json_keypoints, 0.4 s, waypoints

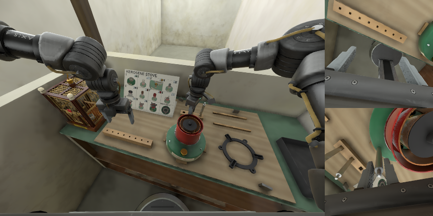R 554 -168 200, 0 -1 -100, -79 61 0, 23. L 441 189 261, 0 0 -100, -8 -100 0, 97. Base. Head 0 45. Camera 132 0 652, 70 0 -71, 0 -100 0
{"right": {"points": [554.6, -166.8, 319.7, 571.2, -180.8, 199.7, 537.1, -154.4, 199.7]}, "left": {"points": [440.8, 189.4, 380.5, 435.7, 131.0, 260.7, 445.3, 247.3, 260.4]}, "base": [0.0, 0.0, 0.000], "head": [-0.002, 0.789]}

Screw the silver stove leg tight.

{"right": {"points": [553.7, -166.3, 319.8, 574.3, -159.9, 199.8, 533.7, -174.4, 199.8]}, "left": {"points": [440.3, 190.4, 379.8, 435.8, 131.7, 260.0, 444.3, 248.1, 259.5]}, "base": [0.0, 0.0, 0.001]}
